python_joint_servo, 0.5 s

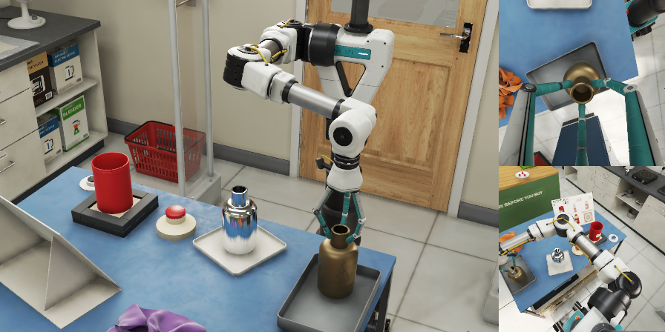R joints 98 6 -99 85 99 -82 -44, 581 114 184, 0 0 -100, -53 85 0, 40, tips 0 -26 198, 23 13 199, -24 14 199. Torso joints 461. Base. Camera 1888 360 1140, -81 -30 -50, -35 94 0
arm.servo_j([1.715, 0.099, -1.735, 1.475, 1.720, -1.437, -0.771])
arm.gripper.move(0.040)
arm.move_thumb(0.000, -0.026, 0.198)
arm.move_index(0.023, 0.013, 0.199)
arm.move_middle(-0.024, 0.014, 0.199)
torso.move(0.461)
base.move(0.000, 0.000, 0.000)

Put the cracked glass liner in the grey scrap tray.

arm.servo_j([1.749, 0.107, -1.700, 1.477, 1.752, -1.478, -0.773])
arm.gripper.move(0.057)
arm.move_thumb(0.000, -0.038, 0.198)
arm.move_index(0.032, 0.018, 0.199)
arm.move_middle(-0.033, 0.019, 0.199)
